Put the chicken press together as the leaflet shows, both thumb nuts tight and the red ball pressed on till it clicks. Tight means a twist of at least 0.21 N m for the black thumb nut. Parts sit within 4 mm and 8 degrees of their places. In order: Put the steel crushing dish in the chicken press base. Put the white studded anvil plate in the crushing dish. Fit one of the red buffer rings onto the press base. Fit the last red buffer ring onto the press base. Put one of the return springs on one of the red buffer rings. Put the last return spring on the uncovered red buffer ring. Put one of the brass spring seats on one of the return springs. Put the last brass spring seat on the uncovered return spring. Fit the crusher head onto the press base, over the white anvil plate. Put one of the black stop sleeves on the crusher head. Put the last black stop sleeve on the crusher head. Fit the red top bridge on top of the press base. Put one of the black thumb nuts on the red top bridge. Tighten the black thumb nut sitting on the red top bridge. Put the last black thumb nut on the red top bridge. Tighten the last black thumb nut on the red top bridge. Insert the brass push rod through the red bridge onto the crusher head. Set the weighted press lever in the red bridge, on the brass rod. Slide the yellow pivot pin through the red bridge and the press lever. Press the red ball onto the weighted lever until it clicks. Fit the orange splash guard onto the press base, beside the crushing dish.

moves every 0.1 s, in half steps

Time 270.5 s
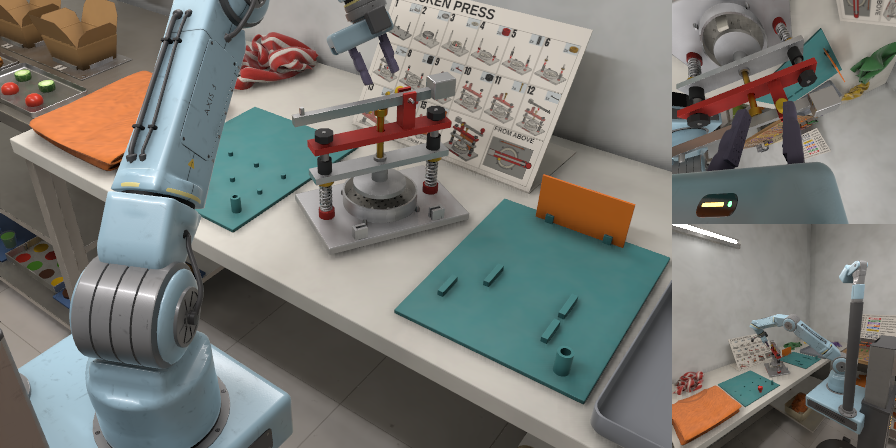C536 R517626530539587469587476543045e461572475

R413526506508458510500
R399544508509452513500
R392552509509448518500
R388552508507446519500
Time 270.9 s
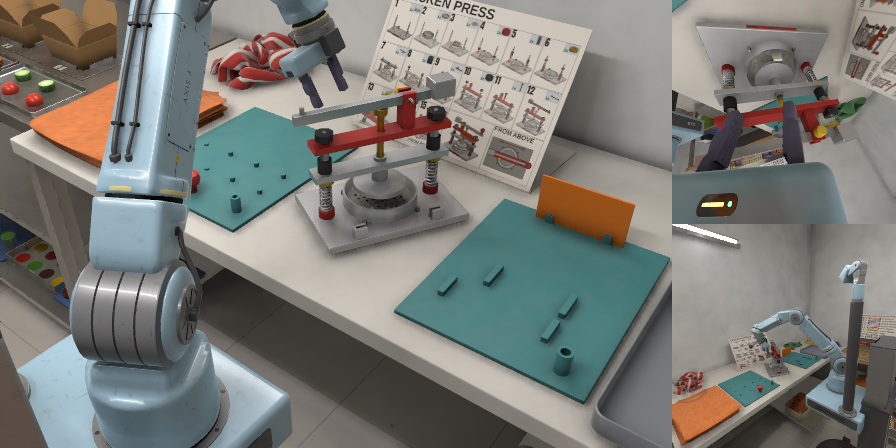C536 R495635532537592490568481571048e452560466

R387552507504446520500
R386554509502446519500
R387554507501444521500
R386552504500444520500
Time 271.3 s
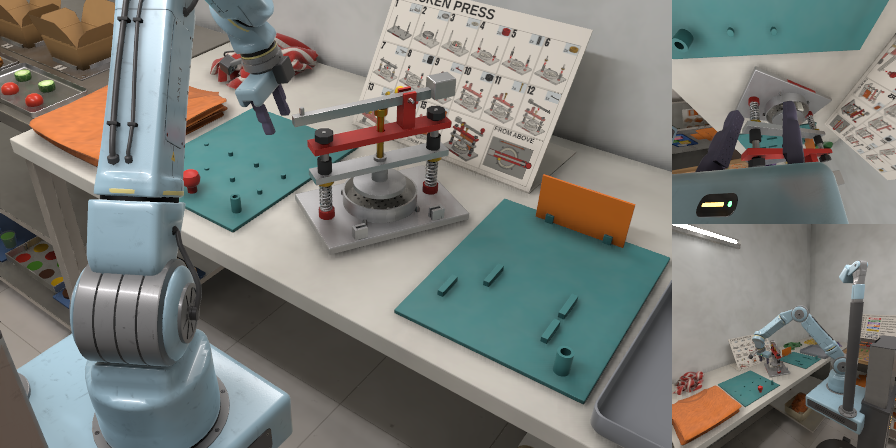C536 R470647533525597505534487593048e448556461

R386552504495444520500e502504505
R386552504493444519500e506514516
R390552504492446518500
R388552503492446518500
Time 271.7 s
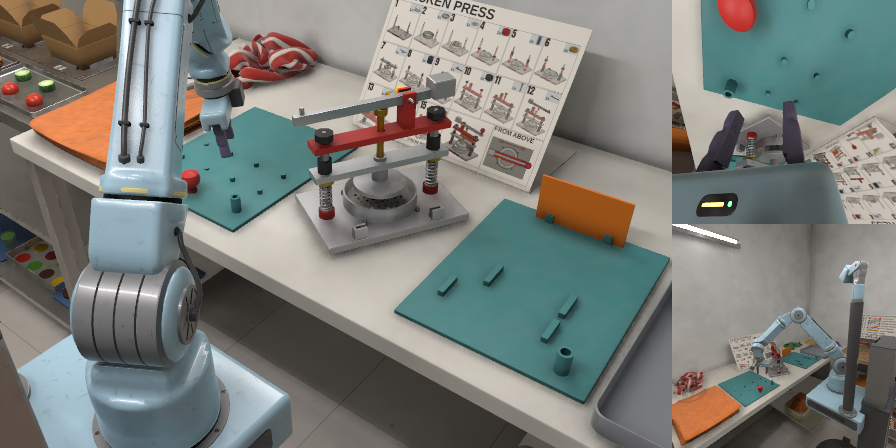C536 R444659534509599507494494600048e448559464

R397548503491450515500
R414542500490456511500
R436530499492468507500
R462518500496480505500
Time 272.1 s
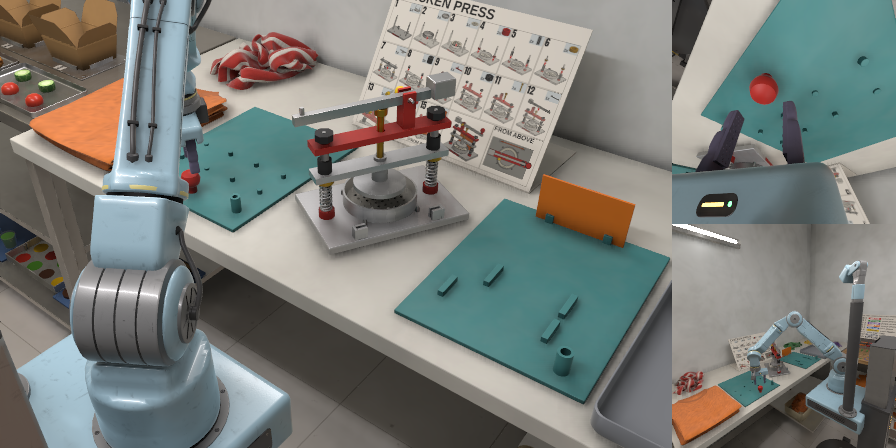C536 R427667534500600502466498594048e446565471

R482506501498490504500
R496502500
hold
hold
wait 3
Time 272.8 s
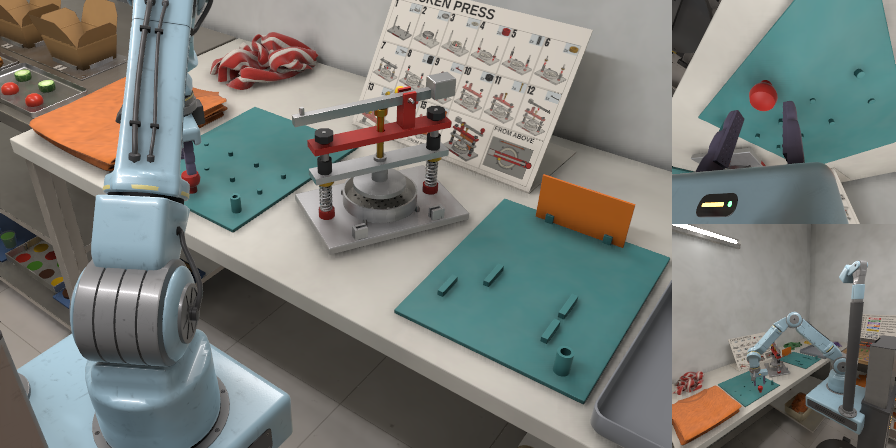C536 R426667534499600501463498593048e446566472

R502514496498500499500
R501528494
R500536496498500499500
R501536498
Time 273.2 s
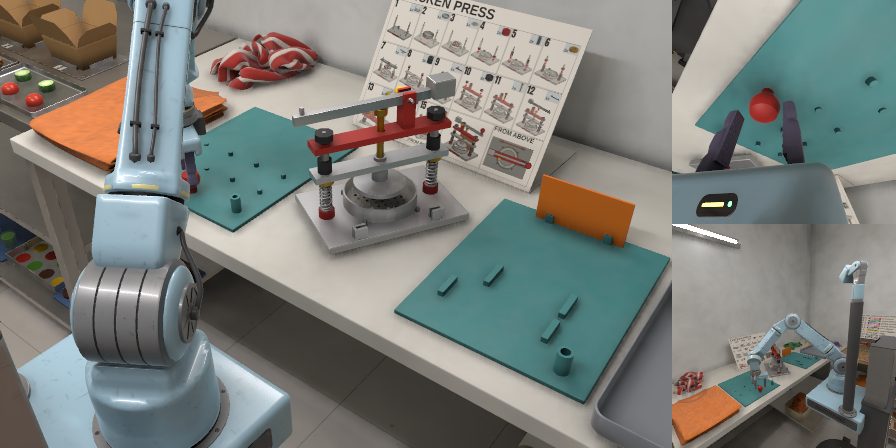C536 R426672533499600500463500593048e446568474

R503530495
R503522493
R501510494
hold
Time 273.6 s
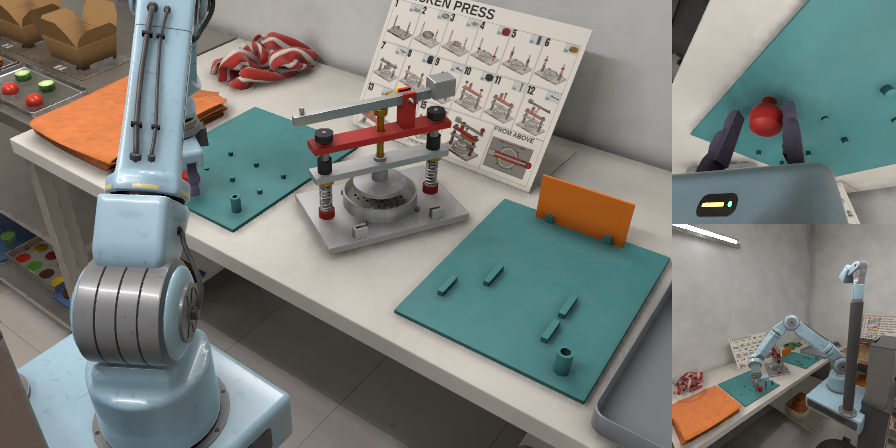C536 R427677532500600500463500593048e446570476

hold
R500500500500500500460
R500500500500500500460
R500500500500500500460
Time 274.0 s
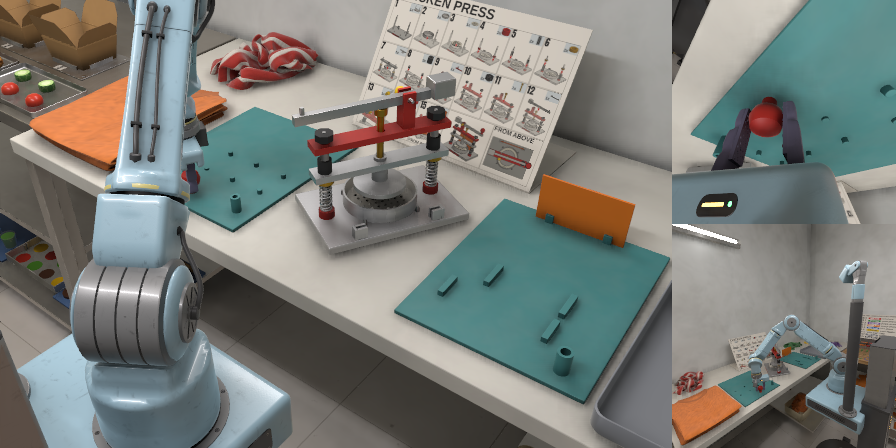C536 R427677532500600500463500593035e446570476

R500500500500500500464
hold
hold
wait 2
R500488500
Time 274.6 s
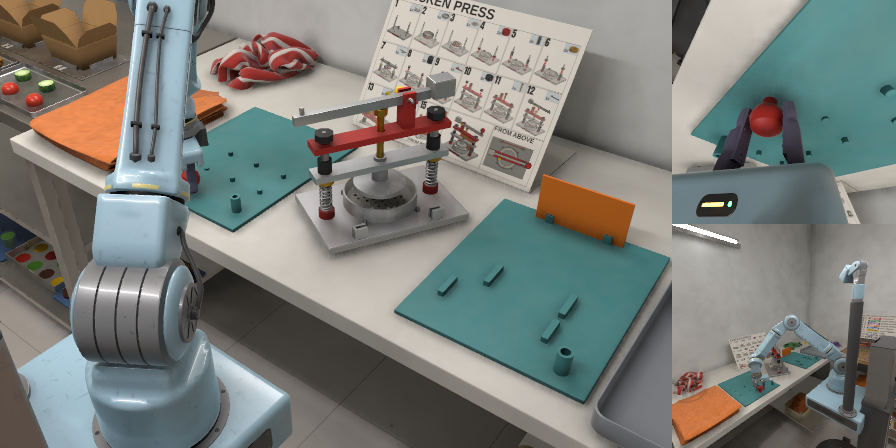C536 R427677532500600500463500593034e446570476

R502472501
R511456496
R521444492
R542432482
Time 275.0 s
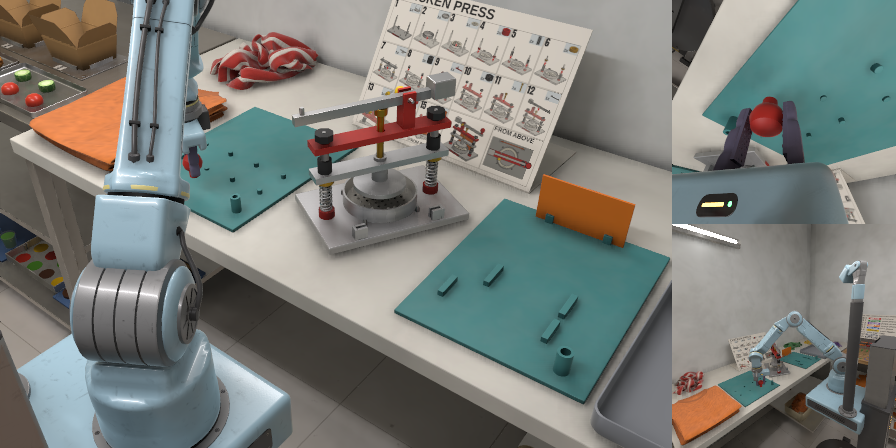C536 R430666531500600500463499593034e447565471

R561424473e539452445
R572420469e541452440
R577416467500502500500e535452435
R575416467e529456434
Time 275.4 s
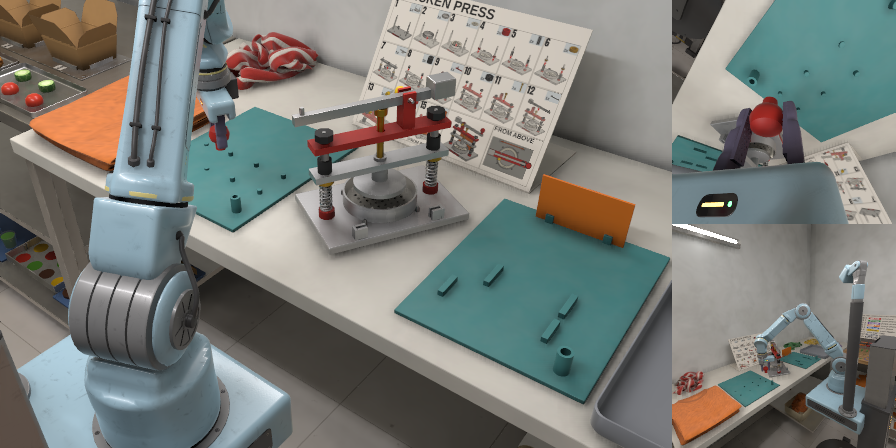C536 R446648524500600501464499593034e455554458

R575416467
R576416469498500499500
R574416468
R574418468
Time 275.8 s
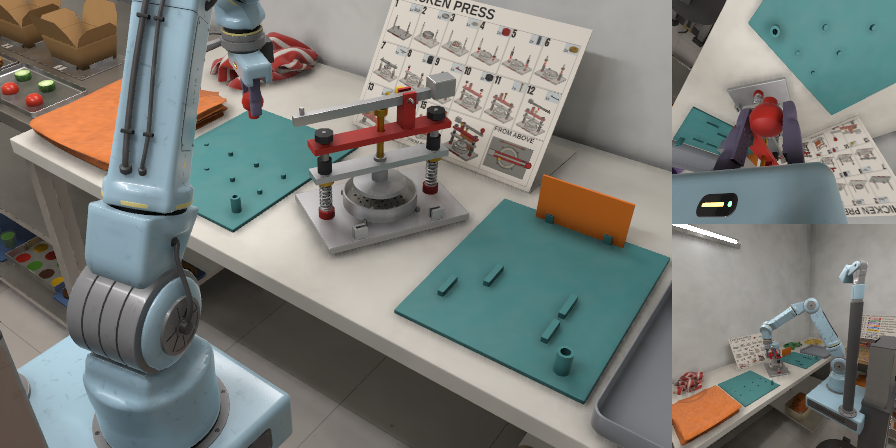C536 R460632517500600500464500593034e459546444

R573420470
R565438473
R557456476501500498500
R558482474
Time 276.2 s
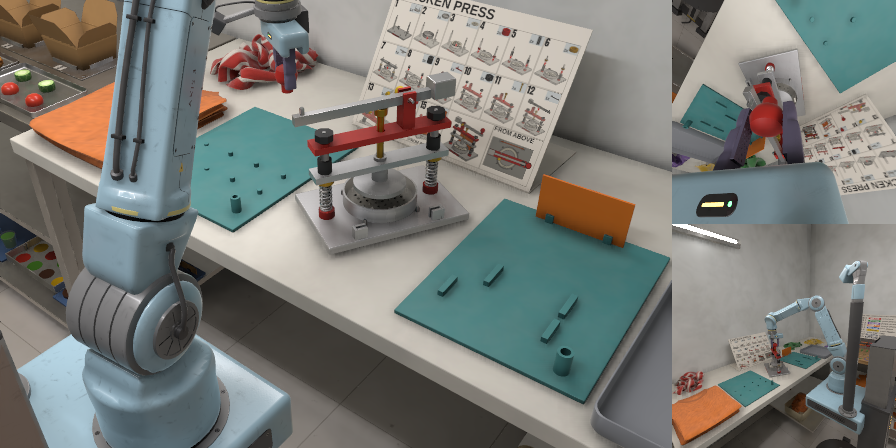C536 R477617510501600501464499593034e461542434

R564498472
R555504477
R535504486
R514504493
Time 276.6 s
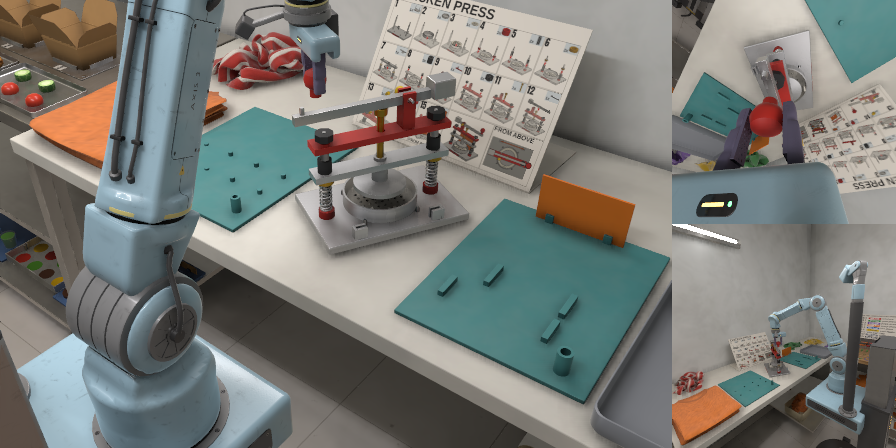C536 R486618506501600501464499593034e463542432

hold
R500500500
hold
hold
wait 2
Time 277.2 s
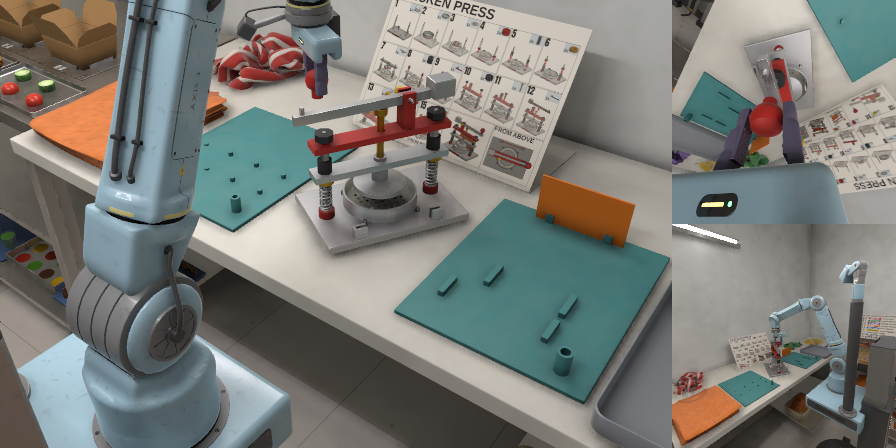C536 R487618506501600501464500593034e463542432

R483502494
R470506488
R470510488499502497500
R481516493
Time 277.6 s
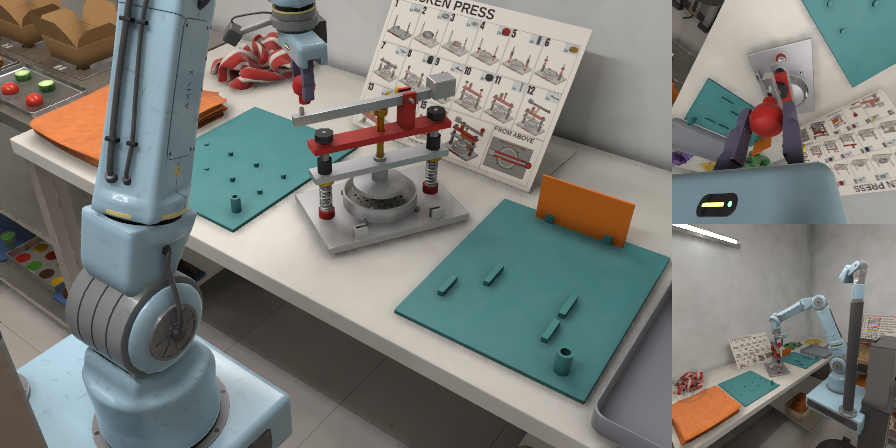C536 R482620504502600501465500594034e461541430

R491518496500500500500
R496516498
R500514500
R500514500
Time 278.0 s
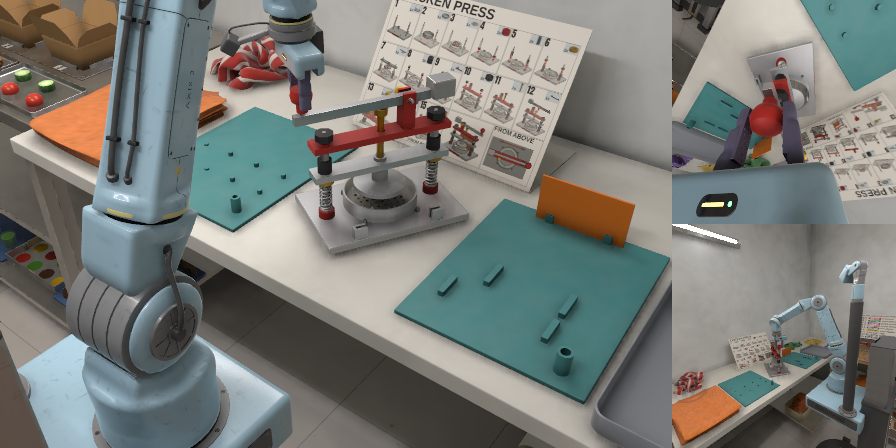C536 R481624504502600501464500593034e461541431

R500510500
hold
hold
hold
R502506501
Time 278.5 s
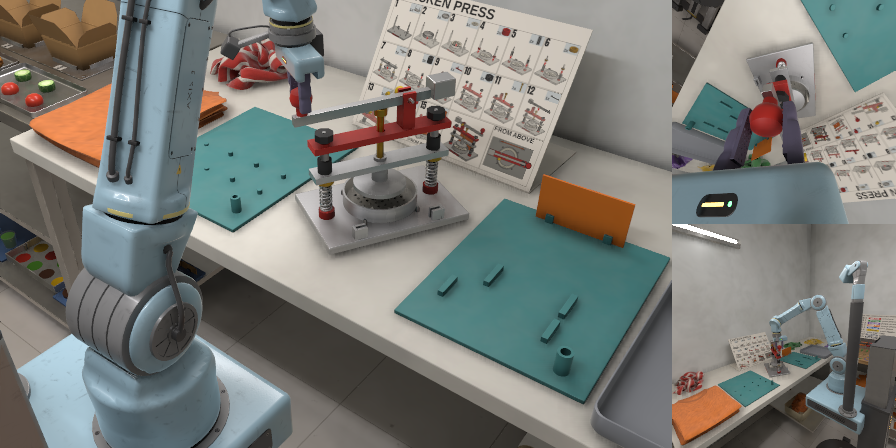C536 R481624504502600501464500593034e461541431

R502512501
R500514500
R500512500
R502512501
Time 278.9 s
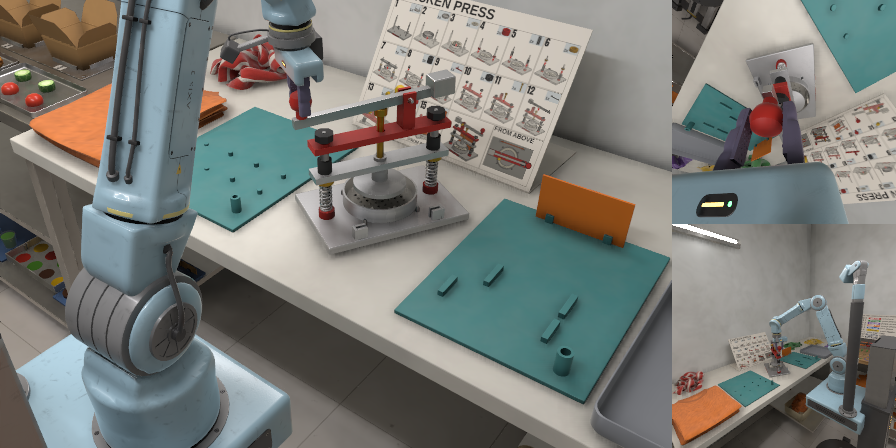C536 R481626504502600501464500593034e461541432

hold
hold
R504504500
R504494500
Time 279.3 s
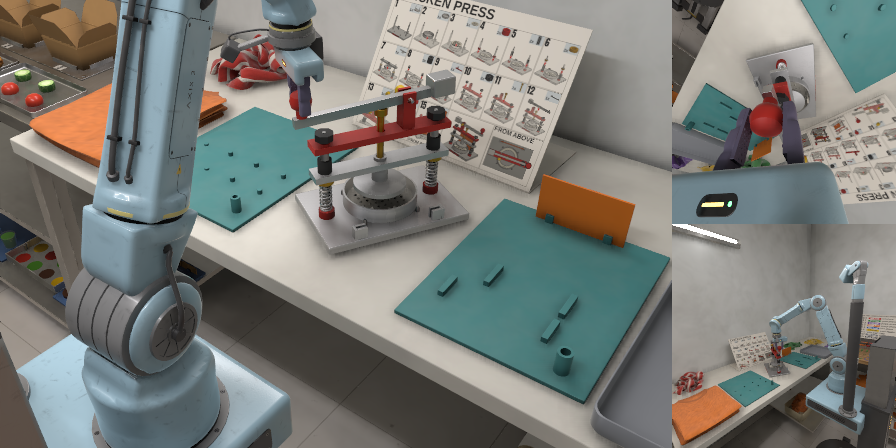C536 R481625504502600501464500593034e461541432

R502488501
R502484501
hold
hold
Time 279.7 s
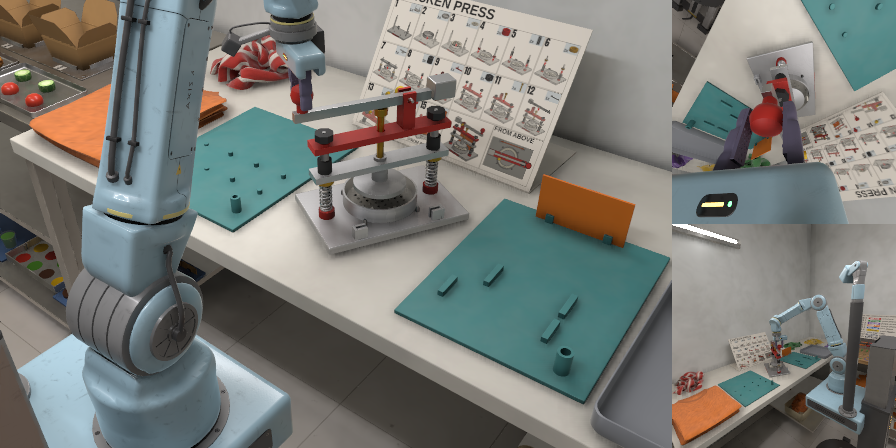C536 R481623504501600501464500593034e461541431

R498498499
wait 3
R499506502
R498510504
R500508504
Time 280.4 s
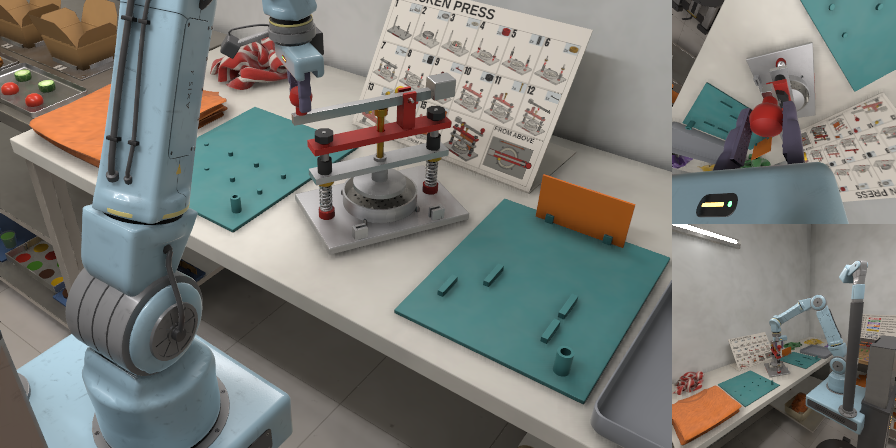C536 R481624504502600501465500594034e461541431

hold
hold
hold
R502500501500500500514
R502500501500500500512
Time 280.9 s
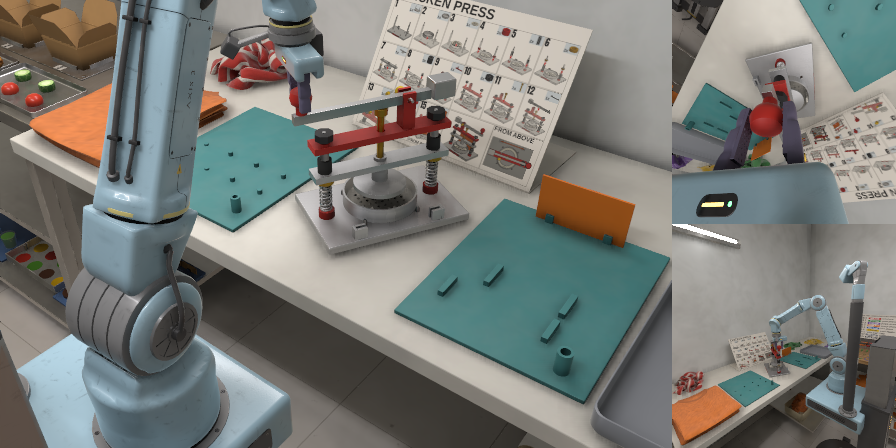C536 R481624504502600501465500594034e461541432

hold
hold
hold
hold
R498498504
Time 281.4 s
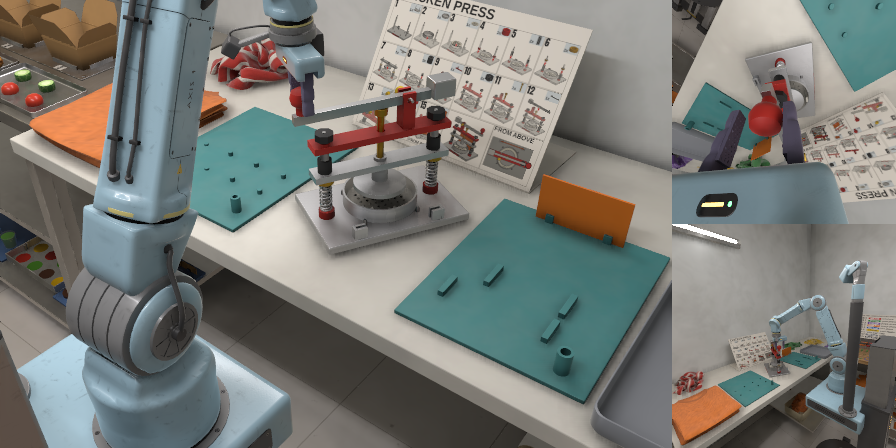C536 R481624504502600501465500594046e461541432

R497490507
R497470505
R504452502500496500500
R520448494499488502500
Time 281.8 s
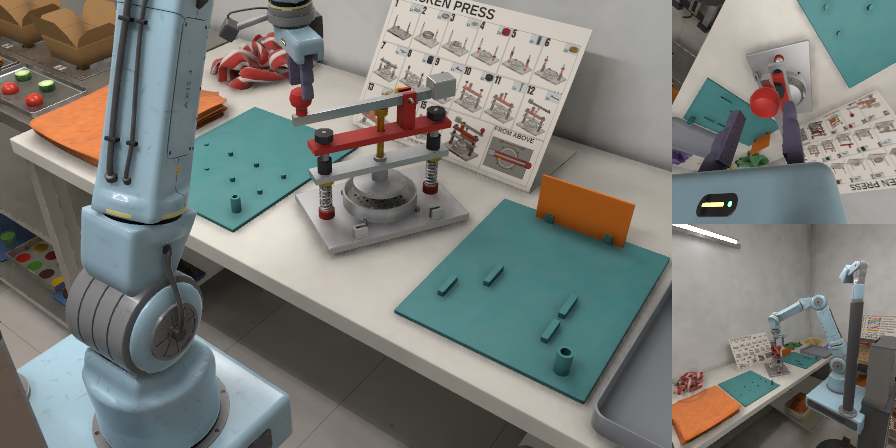C536 R481617505502600501462500593046e460541431

R541458488497478505476
R567478478496464509500
R588500472493452510500
R600522469491446509500e565522508
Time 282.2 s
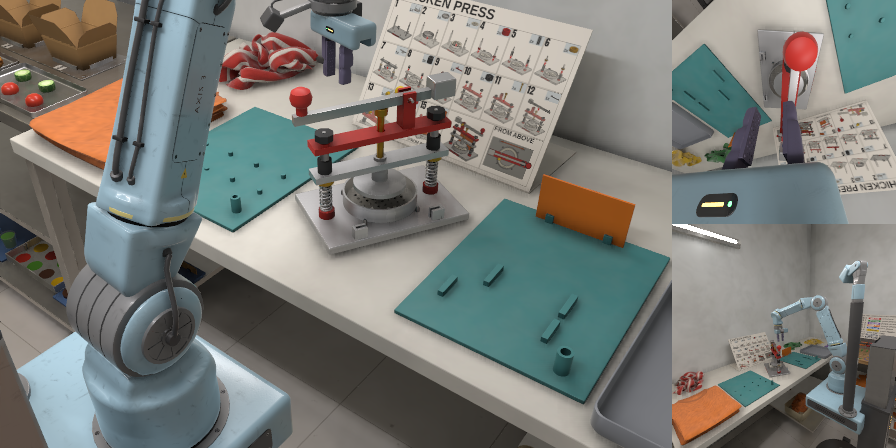C536 R497613500496600496436500577023e466542430

R606538466490440511500
R607544464490440511500
R606546466490442508500
R608546466489440506500
